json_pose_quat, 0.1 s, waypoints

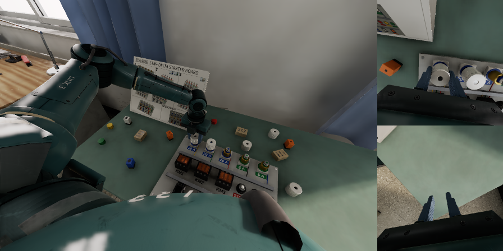R 300 -449 170, 0 1 -100, 94 -34 0, 29. L 463 170 53, 0 0 -100, -9 -100 0, 39. Base. Head 25 47. Camera 102 33 551, 62 29 -73, 42 -91 0
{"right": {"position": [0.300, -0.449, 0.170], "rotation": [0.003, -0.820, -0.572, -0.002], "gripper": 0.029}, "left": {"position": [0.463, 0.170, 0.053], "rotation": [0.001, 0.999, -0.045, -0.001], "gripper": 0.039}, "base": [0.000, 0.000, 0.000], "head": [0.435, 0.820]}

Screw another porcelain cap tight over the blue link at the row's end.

{"right": {"rotation": [0.001, -0.820, -0.572, -0.003]}, "left": {"position": [0.464, 0.170, 0.053], "rotation": [0.003, 0.956, -0.294, 0.005], "gripper": 0.030}, "head": [0.433, 0.816]}
